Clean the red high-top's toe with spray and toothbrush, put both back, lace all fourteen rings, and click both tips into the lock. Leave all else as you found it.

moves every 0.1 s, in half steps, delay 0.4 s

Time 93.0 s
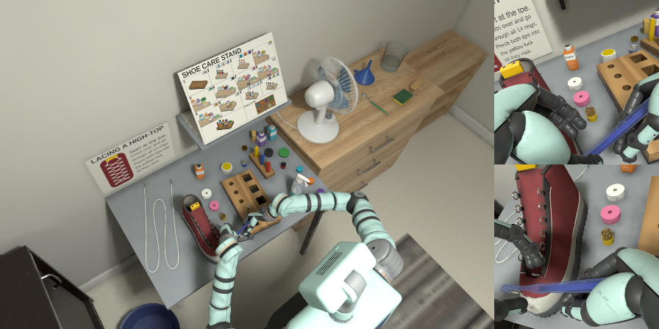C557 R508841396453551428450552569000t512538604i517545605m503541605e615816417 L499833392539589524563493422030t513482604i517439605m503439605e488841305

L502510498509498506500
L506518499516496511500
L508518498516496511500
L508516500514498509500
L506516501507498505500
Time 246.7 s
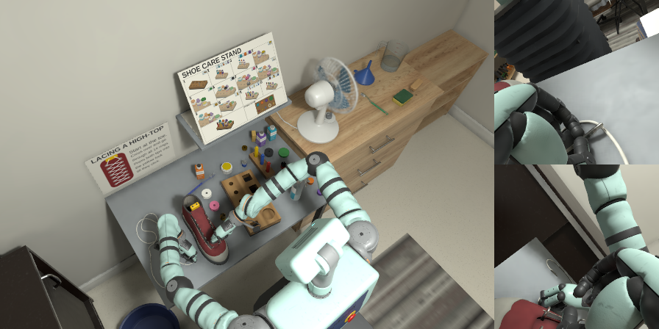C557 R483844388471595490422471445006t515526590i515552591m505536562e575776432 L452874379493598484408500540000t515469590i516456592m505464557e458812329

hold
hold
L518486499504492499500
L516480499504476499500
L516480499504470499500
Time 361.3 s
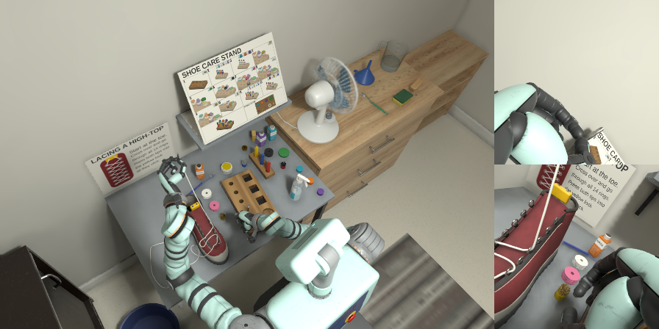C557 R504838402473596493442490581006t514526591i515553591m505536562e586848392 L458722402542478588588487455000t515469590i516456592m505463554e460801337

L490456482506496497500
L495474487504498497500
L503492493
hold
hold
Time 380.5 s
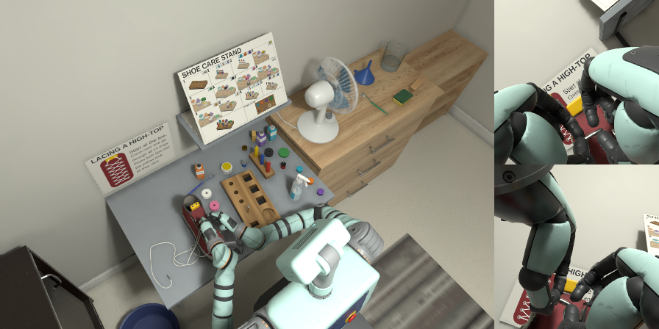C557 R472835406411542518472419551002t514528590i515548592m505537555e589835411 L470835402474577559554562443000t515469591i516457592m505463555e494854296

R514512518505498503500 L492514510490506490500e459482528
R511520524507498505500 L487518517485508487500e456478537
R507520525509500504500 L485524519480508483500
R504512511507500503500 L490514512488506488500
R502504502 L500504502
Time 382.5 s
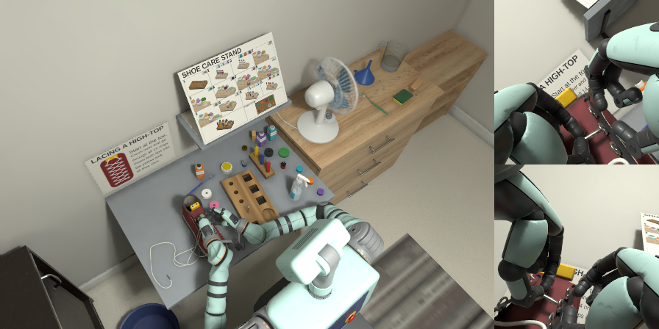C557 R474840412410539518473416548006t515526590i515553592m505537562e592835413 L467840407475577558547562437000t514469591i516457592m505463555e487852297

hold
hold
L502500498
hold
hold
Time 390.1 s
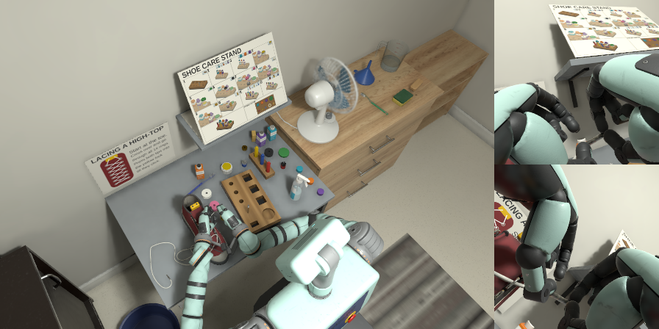C557 R483834417454553571463416539000t515532590i516544592m506537557e583839405 L478835414537554576542563435006t514474591i515447591m505463562e468842291

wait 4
L508500498
hold
hold
hold
Lt500496499i500505500
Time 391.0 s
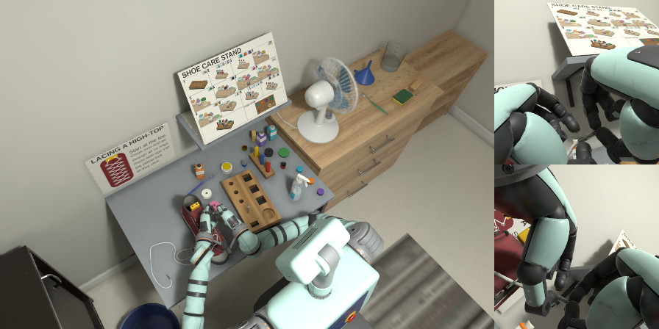C557 R483834417454553571463416539000t515532590i516544592m506537557e583839405 L479836416538553576542563435006t514474591i515447591m505463562e469842293

hold
Lt500496500
Li500505500
Lt500498500i500505500
Lt500497500i501505500
Lt500497500i501504500
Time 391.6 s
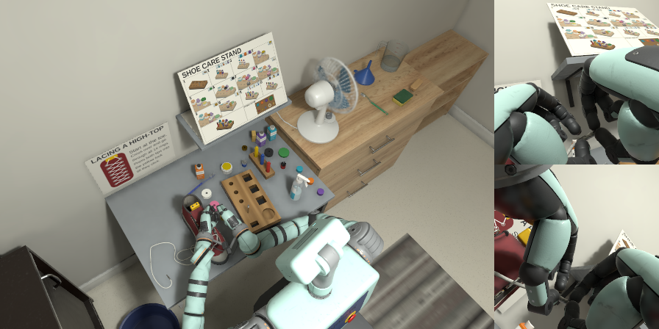C557 R483834417454553571463416539000t515532590i516544592m506537557e583839405 L479836416538553576542563435001t514471590i515451592m505463562e469843293

Lt500496500
Lt500500499i500502499
Lt501497498i501504497m500500498
Lt501497497m500500497
Lt501496498i501505497
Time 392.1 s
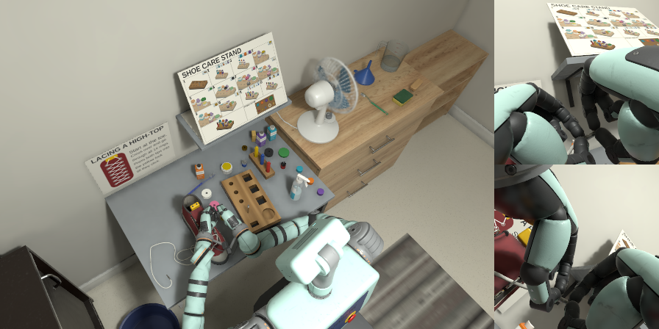C557 R483834417454553571463416539000t515532590i516544592m506537557e583839405 L479836416538553576542563435000t514468591i516456593m505463562e469843293

Lm500500497
hold
Lm500500497
Rt500501499i500499499
Rt501500500i500499500
Rt500499500i500501500 Lm500499498
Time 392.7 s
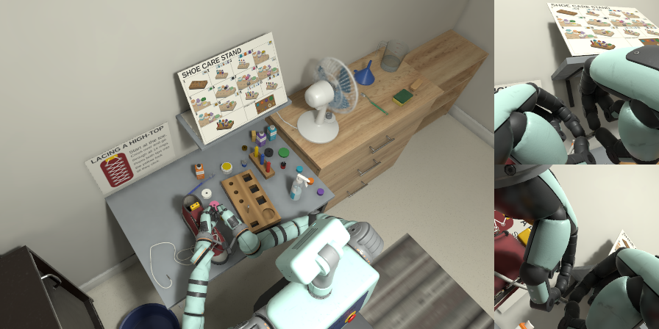C557 R483834417454553571463416539000t515532590i516544592m506537557e583839405 L479836416538553576542563435000t515468591i517456592m505463558e469843293

Rt500498500i500502500
Rt500497500i500503500
Rt500496500i500504500
Rt500495500i499508500m500500502
Rt500497500m500500503
Rm500500504
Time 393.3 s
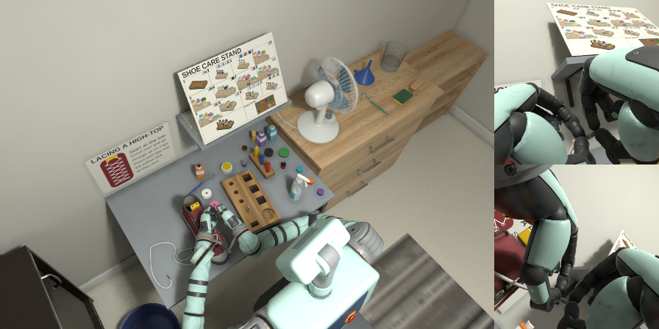C557 R483834417454553571463416539000t515531590i516544592m505537557e583839405 L479836416538553576542563435000t515469591i517456592m505463555e469843293

hold
R513502502m500500502
R531504510496498499500 L506498497499500496500
R545504522485498497500 L506492499498500490500
R553502532474498493500 L506486499497500484500
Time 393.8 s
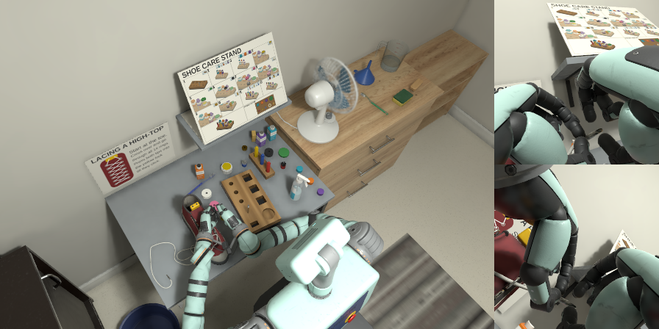C557 R483834417454553571463416539007t515526590i515553592m505537560e583839405 L479836416538553576542563435000t515469591i517456592m505462554e469843293

R549502519467496490500e533490522 L506478499496500478500
R533502492465496488500e510496508 L506468501493500473500
R521502473465498488500e492504491 L507462503492500471500
R515504464465498488500e484510483 L509460502492500471500
R515504462465496488500e480510481 L508458500494498469500
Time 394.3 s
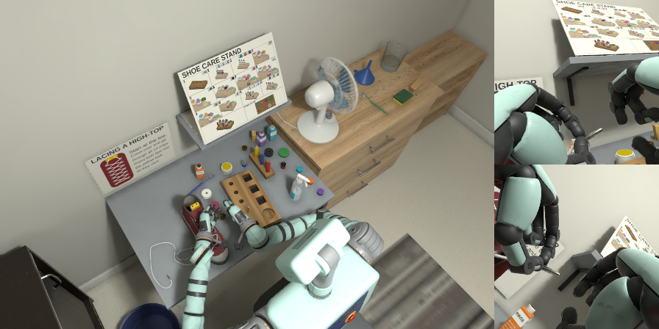C557 R491835422455563563459422548007t515526590i515553592m505537562e592840407 L479834416541551575547559434000t515469591i517456592m505462554e469843294

R515506462465496488500 L511460502494498469500
R515504462465496488500 L511458504492500471500
R515504462465496488500 L509458502492500471500
R515506462465496488500e474502483 L509458502494498469500
R517506462465496488500e478492504 L509458502494498469500
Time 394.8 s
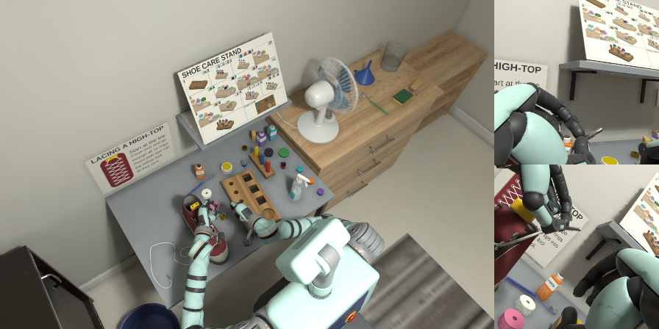C557 R498836416461584536450447569007t515526590i515553592m505537562e594843403 L480823417554543573561539431000t515469591i517456592m505462554e469842298

R514506469469498490500e481486516 L506456501495498473500
R510504478478498492500e485486517 L500452502499496476500
R508502486487498494500e489488516 L496446501504494479500
L489442498507490482500
L487438498508488486500
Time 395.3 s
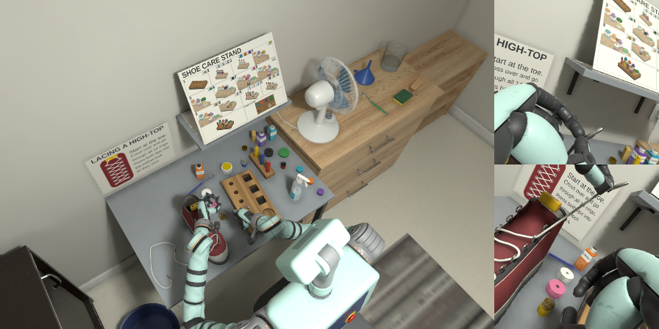C557 R502838405470595504443479579007t515526590i515553592m505537562e589848394 L482811418564530571570514430000t515469591i517456592m505462554e470840305

L488438500508488486500
L490438500509488484500
L487438498509488484500
L487440494508490486500
L483442487508492488500
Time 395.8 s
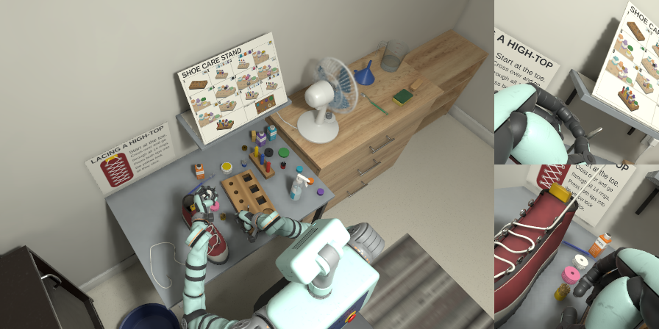C557 R504838402473596493442490581007t515526590i515553592m505537562e587847394 L479795419563515576577502436000t515469591i517456592m505462554e470838312

L480442481510492490500
L479444478511492492500
L477446474511492492500
L477444474510492490500
L477446474508494490500
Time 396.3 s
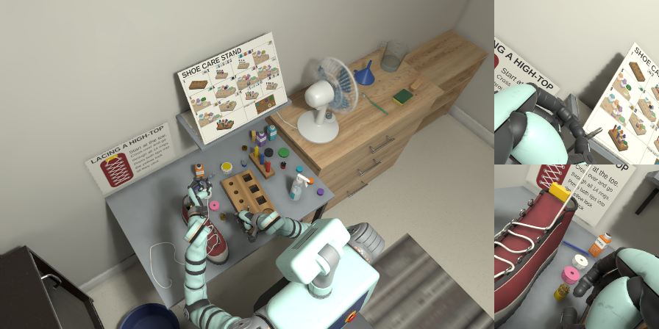C557 R504838402473596493442490581007t515526590i515553592m505537562e587847393 L473778418556501583583496444000t515469591i517456592m505462554e471835320

L479446476509494492500
L479446476511492492500
L477444474511492492500
L477444474509494492500
L479444474509494492500
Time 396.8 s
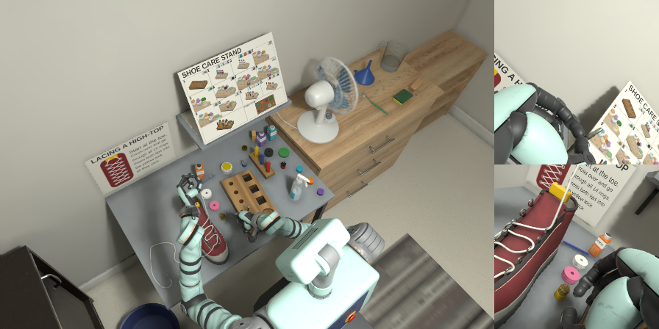C557 R504838402473596493442490581007t515526590i515553592m505537562e587847393 L466762412550488586586493449000t515469591i517456592m505462554e469830323

L479444474510492490500
L479444474510492490500
R503500495 L479446476511494492500
L479446476511494492500
L484456479507494493500
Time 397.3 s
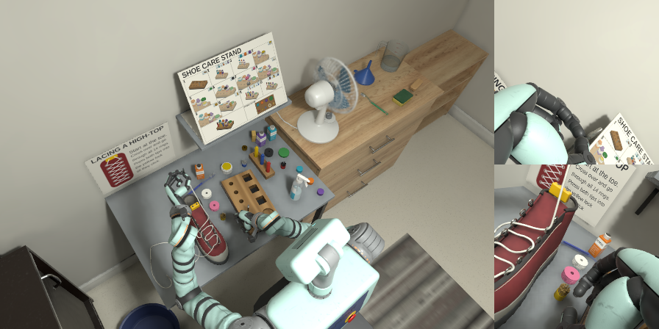C557 R503838402473596493442490581007t515526590i515553592m505537562e587847393 L458746406543477587588490454000t515469591i517456592m505462554e465823327

L494478489
hold
L506500497
hold
hold
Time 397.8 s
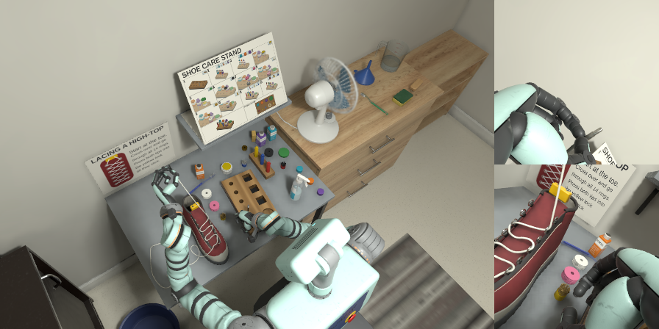C557 R504838402473596493442490581007t515526590i515553592m505537562e587847393 L451732400535466587590487459000t515469591i517456592m505462554e462815331

hold
hold
hold
Lt502495498i500504498
hold
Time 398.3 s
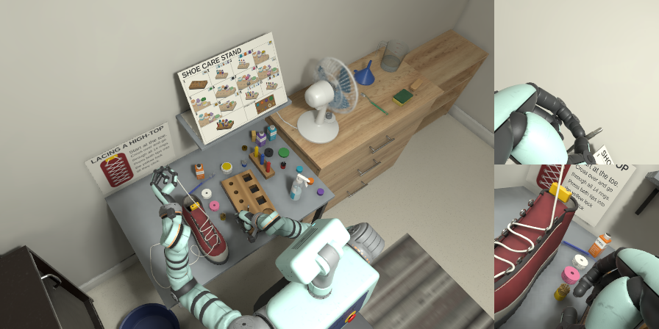C557 R504838402473596493442490581007t515526590i515553592m505537562e587847393 L451731400534466587590487459000t515469591i517456592m505462554e462814331

hold
hold
hold
hold
L497504486494502513500
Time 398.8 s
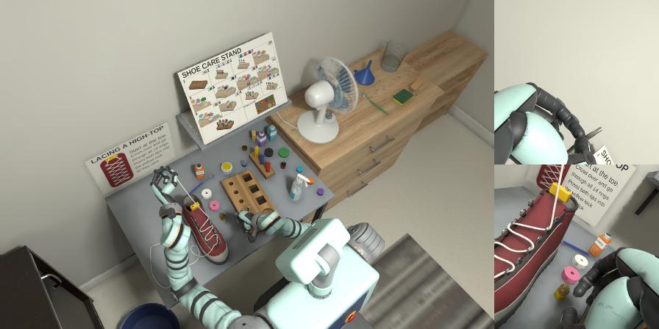C557 R504838402473596493442490581007t515526590i515553592m505537562e587847393 L451731400534466587590487459000t515468591i516456592m505462554e462814331

L490510478487506527500
L484514472484508532500
L484512472484506532500
L484512472484506532500
L484516472484508534500
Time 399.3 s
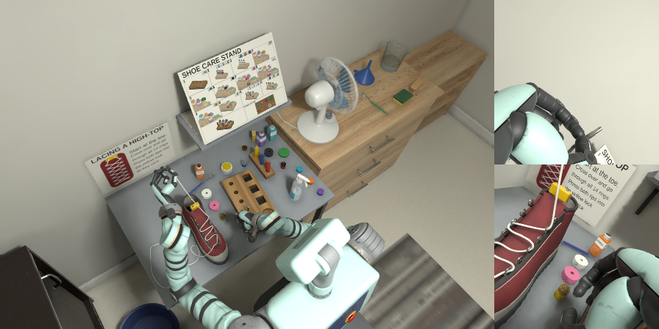C557 R504838402473596493442490581007t515526590i515553592m505537562e587847393 L450732399536469588591490459000t516468591i516456592m505462554e460814329

L473528468484508534500
L458540463484506532500
L450546461484506532500
L450550461484506532500
L450550461484506532500t500495497
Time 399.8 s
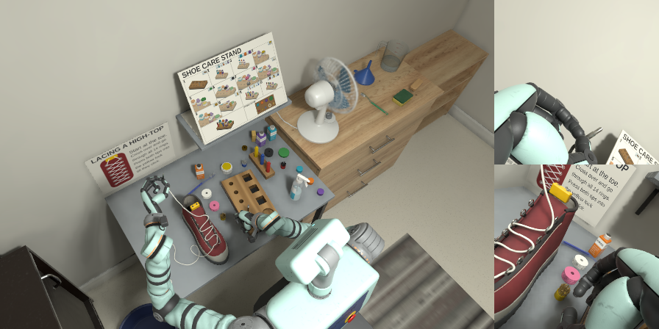C557 R503838402473596493442490581007t515526590i515553592m505537562e587847393 L445737393547496588588511453000t516468591i516456592m505462554e449811314

L452550462482506532500e499504486
L459556469482506532500
L469562477484506532500
L483572485484506532500
L492580491484506532500
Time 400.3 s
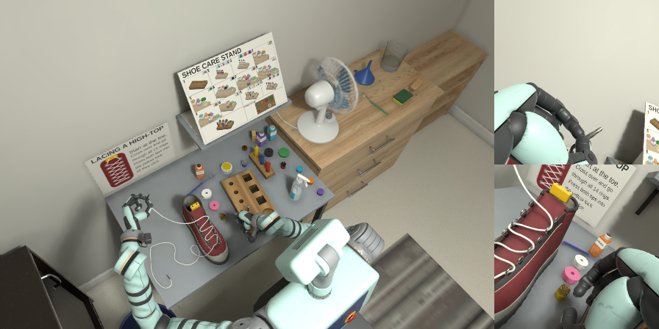C557 R503838402473596493442490581007t515526590i515553592m505537562e587847393 L431751383549525583579529445000t516468591i516456592m505462554e445812298

L497582494484506532500e517530515
R501500496502500502500 L500582498484506532500e518530519
R487494498512498508500 L509570504488504523500e519528523
R474488501521498516500 L518558511494502511500
R468486502528498519500 L523552514495500507500
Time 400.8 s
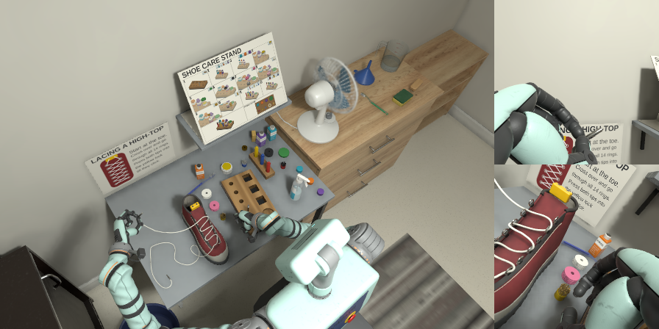C557 R503838402473596493442490581007t515526590i515553592m505537562e587847393 L423771377542552574564541435000t516469591i516456592m505462554e447817290

R466486503530496521500 L525550515497500505500
R466486503530496521500 L525550515497502505500
R466486503529496521500e495464548 L523550516497502505500
R466486503529496523500e493462546 L525548515499502504500
R466486503531496523500e489466539 L525550515499500504500t499495497
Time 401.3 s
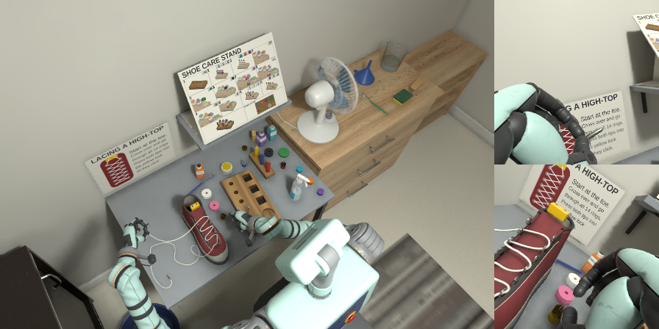C557 R498836403464593506443473577007t515526590i515553592m505537562e587845398 L425790379534565568554545429000t516468591i516456592m505462554e453827289

R466488503530496521500e484468532 L523550516497500505500
R464488503529496521500e481468528 L523550516497502505500
R464488503529496521500e478470525 L525548515499502504500
R466488505530496521500e476470521 L525550515497500505500
R466488505531496523500e473470518 L523550516497500505500
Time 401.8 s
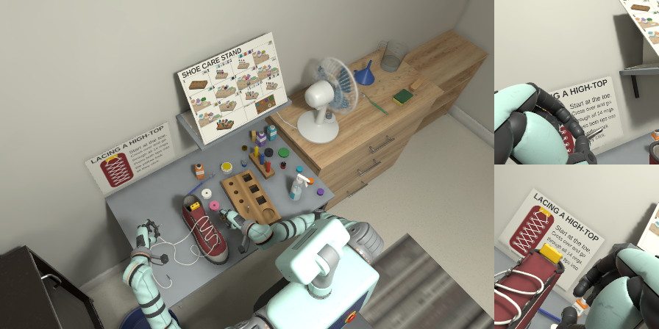C557 R486831405446579531449441563007t515526590i515553592m505537562e586838407 L431805384532568566551546428000t516468591i516456592m505462554e460835290

R464490505527496521500 L526550517499500504500
R462506503516498511500 L536552528498500502500e536520540
R460522504 L546554540e542520549
R460530502500498502500 L550554545e542516549
R464530503 L549550543
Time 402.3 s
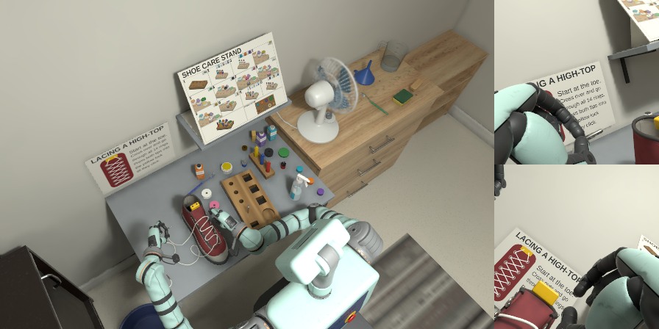C557 R475827408432555548462417541007t515526590i515553592m505537562e581833410 L437819389529571564548546426000t515468591i516456592m505462554e469842292

R473530509 L541538533
R484528513 L533524522e507498523
R499522504 L523514512e489492514
R508516490 L513508504e482490512
R511516484 L509506502e487490515
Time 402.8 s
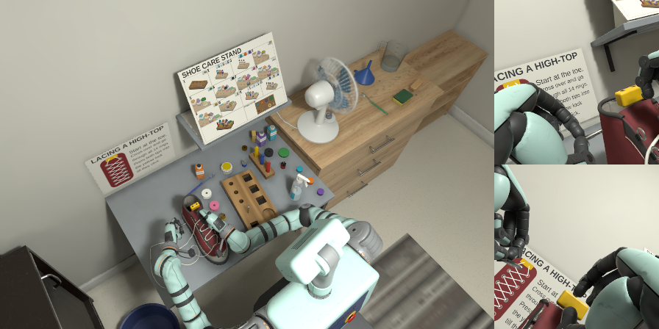C557 R463832409428547551467412534007t515526590i515553592m505537562e573831408 L448834400529572563548546425000t515468591i516456592m505462554e482849298

R511512484 L509504502
R511494484 L511502504
R509476484 L511502504
R506480491
hold
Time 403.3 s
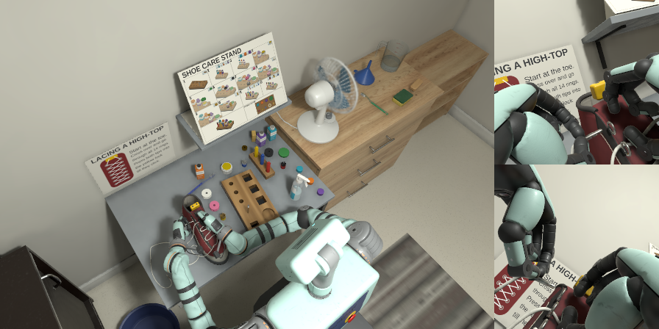C557 R462837410428547551467412534007t515526590i515553592m505537562e572832406 L453838404528572563548546425000t515468591i516456593m505462554e483850298

R504498497
hold
hold
hold
hold
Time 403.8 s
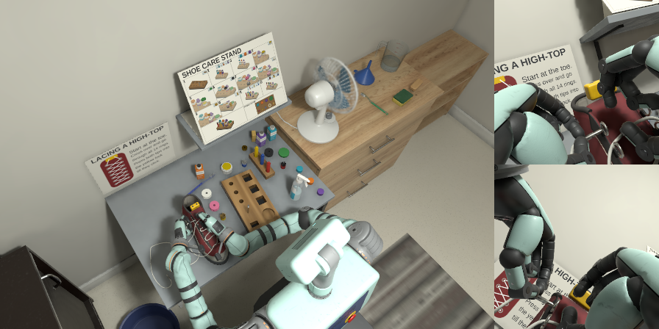C557 R463834407428547551467412534007t515526590i515553592m505537562e573833406 L454838405529572563548546425000t515468591i516456593m505462554e484850299

hold
hold
hold
hold
hold
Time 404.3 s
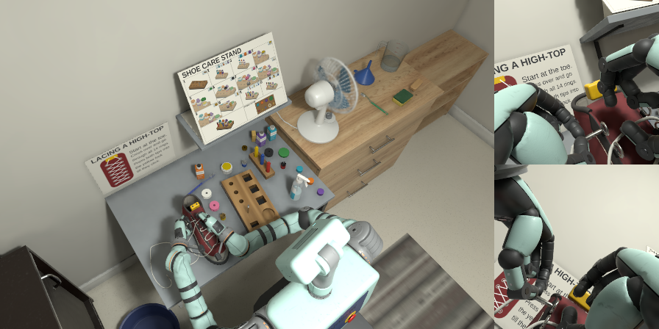C557 R463834407428547551467412534007t515526590i515553592m505537562e573833406 L454838405529572563548546425000t515468591i516456593m505462554e484850299

R502500498489502494500 L506500497507500503500
R502498498477504488500e482490500 L505500495511498502500
R500502498480504490500 L510498498508498500500
R496508501484504493500 L517498505e489492516
R494510503487504494500 L520498506e480488514
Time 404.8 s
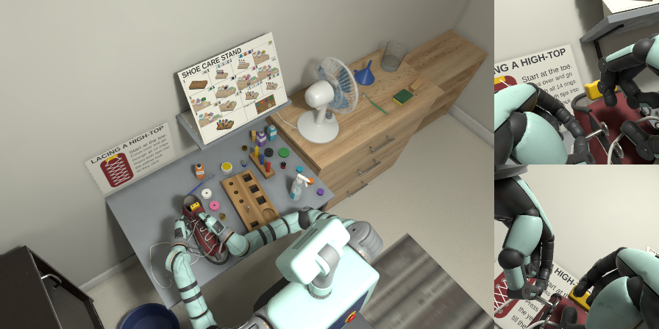C557 R463834407428547551467412534007t515526590i515553592m505537562e573833406 L454838405529572563548546425000t515468591i516456593m505462554e484850299

R494508503489502494500 L517498505e481488516
R498506500493500495500 L513498502e485490519
R502502498498500498500 Le487490519
hold
hold
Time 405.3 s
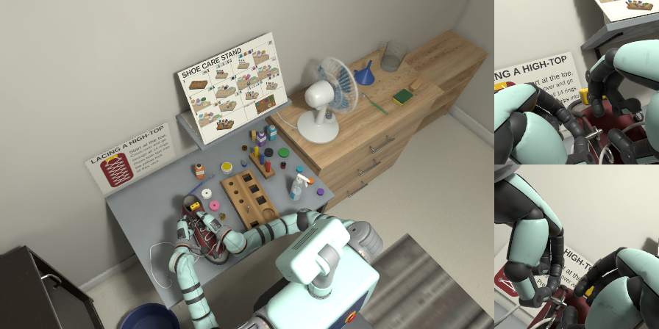C557 R462836408434561544461423550007t515526590i515553592m505537562e571833404 L457838406527569567548551429000t515468591i516456593m505462554e486851297

R504502497
hold
R504502499 Lt500496498i501505497
hold
hold
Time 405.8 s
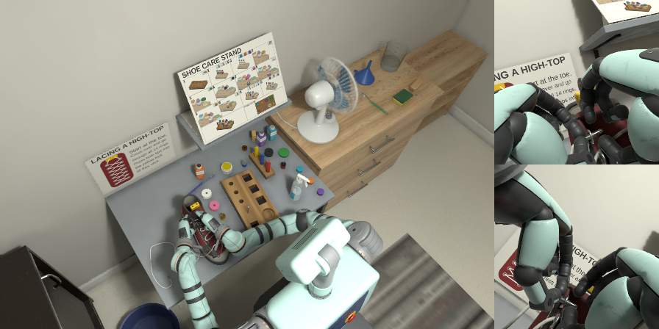C557 R461836408436564542460425553007t515526590i515553592m505537562e570833403 L458837406527569567548551429000t515468591i516456593m505462554e486851297

hold
hold
hold
Rt500503500i500496500
Rt500504500i500495500
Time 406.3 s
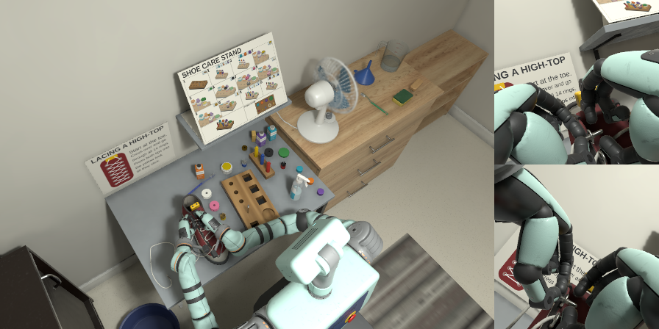C557 R461837408436564542460425553007t515526590i515553592m505537562e570833404 L458837406527569567548551429000t515468591i516456593m505462554e486851297

Rt500504500i501495500
Rt500503500i501495500
Rt500502500i501495500
Rt500502500i500495499
Rt500503500i500496499
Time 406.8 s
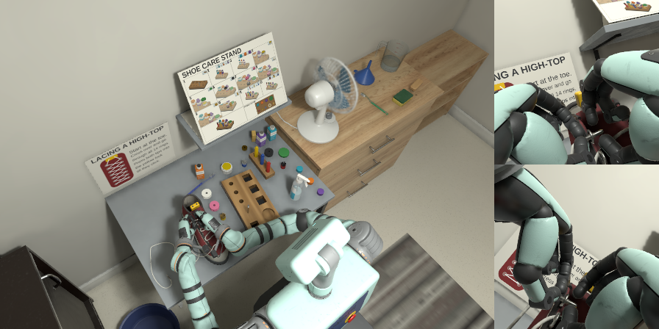C557 R461837408436564542460425553004t515528590i515551592m505537562e570833404 L458838406527569567548551429000t515468591i516456593m505462554e486851297

Rt500504500i500499500
Rt500501499i500498499
Rt500502498i500497498m500500497
Ri501497498
Ri501496499
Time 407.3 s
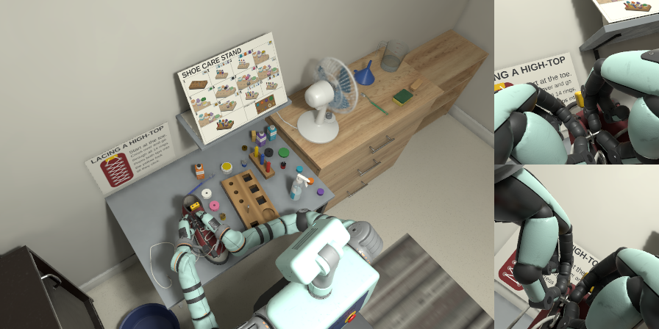C557 R461837408436564542460425553000t515531591i516544592m506537562e570833404 L458838406527569567548551429000t515468591i516456593m505462554e486851297

Rt500502499i500497499m500500497
Ri500497499
hold
hold
Lt500497499i500503498
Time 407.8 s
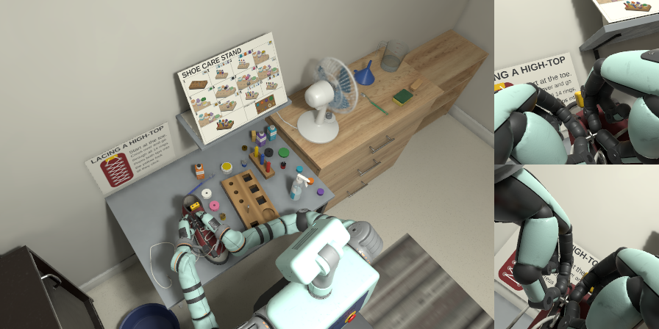C557 R461837408436564542460425553000t515531590i516544592m506537559e570833404 L458838406527569567548551429000t515468591i516456592m505462554e486851297

Lt500499499i500501499
Lt500501500i500499500
Lt500502500i500498500
Lt500502500i500497500
Lt500503500i500497500
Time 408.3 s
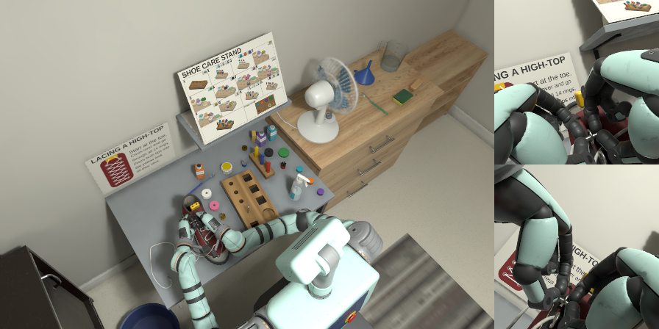C557 R461837408436564542460425553000t515531590i516543592m506537557e570833404 L458838406527569567548551429000t514469591i516456592m505462554e486851297

Lt500506500i499492500m500501502
Lt500504500m500501504
Lt500502500m500501506
Lm500500505
R504500499 Li499500499m500500504
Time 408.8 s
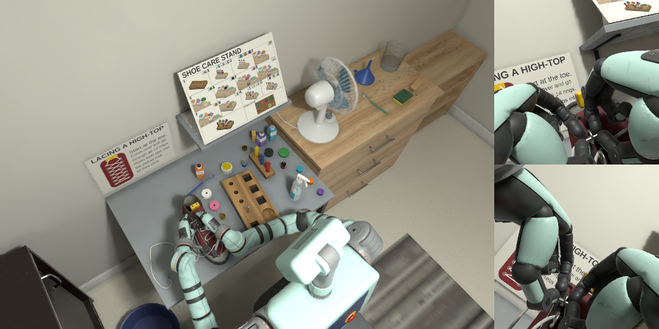C557 R461837408436564542460425553000t514531590i516543592m506537557e570833404 L458837406527569567548551429001t514471591i516453592m505462554e486851297

R511500502502504498500 L505496493
R515500503503506495500 L504494489
R515498503503506495500 L499492486
R513498502504504497500 L497490482
R510500500 L497490482
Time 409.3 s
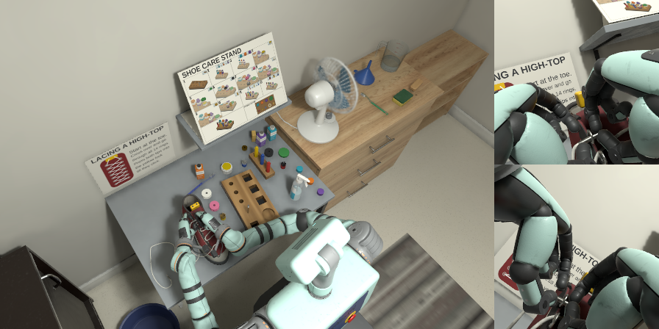C557 R461837409436564543460425553000t514531590i516543592m506537557e570833404 L458837406527569567548551429007t514474591i515447592m505464561e486851297

R508500500502502498500 L497492484
R506500501 L500496490
hold
hold
R506498497
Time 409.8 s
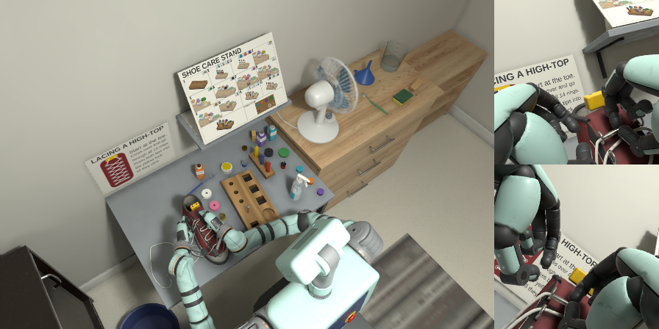C557 R464836410440565547460425552000t514531590i516543592m506537557e571834403 L456835402527569567548551429007t514474591i515447591m505464562e484851294

R508486498
R511474502
R513480504
R515494505 L504500497
R520504508505506495500e498490511 L505496495
R524506508509512492500e493494503 L511488492502500502500
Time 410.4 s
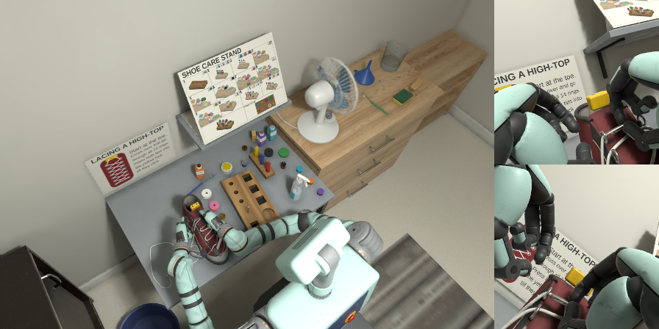C557 R465835410441565547459425552000t514531590i516543592m506537557e572834403 L456835401527569567548551429007t514474591i515447591m505464562e483851293

R522496498514512497500e492496500 L526478497513504502500
R518484486519508504500 L540472506523508502500
R515478485522504510500 L547474519523510504500
R513480485520504510500 L546480528519508502500
R508490490513502506500 L530490519511504502500
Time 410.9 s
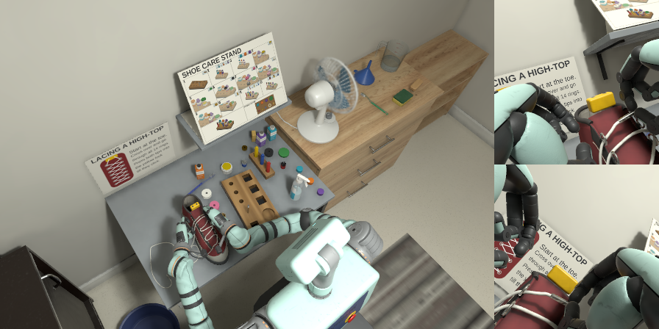C557 R469833413445565552459425552000t514531590i516543592m506537557e574834405 L457833400527568568548551429007t514474591i515447591m505464562e484851293

R505498495 L511498506504502501500
hold
hold
hold
hold
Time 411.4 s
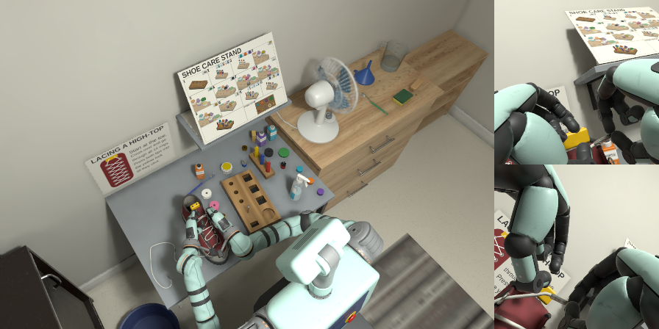C557 R473827411444552565467415540000t514531590i516543592m506537557e574835403 L466827406530557577542564436007t514474591i515447591m505464562e488853295

hold
hold
hold
L511504506502504498500
L517508513502508498500
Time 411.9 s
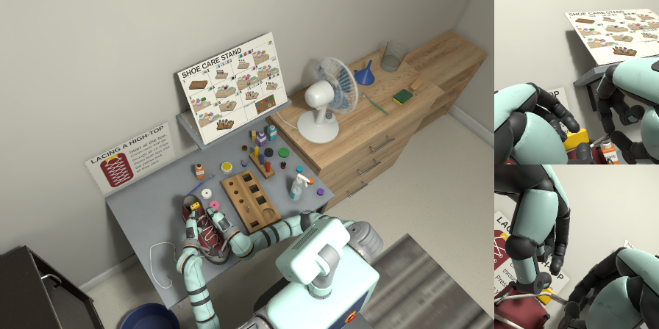C557 R473827410444552565467415540000t514531590i516543592m506537557e574835403 L466827406530556577542564436007t514474591i515447591m505464562e488853295

L515510513502508500500
L512508512
L507506507
hold
hold
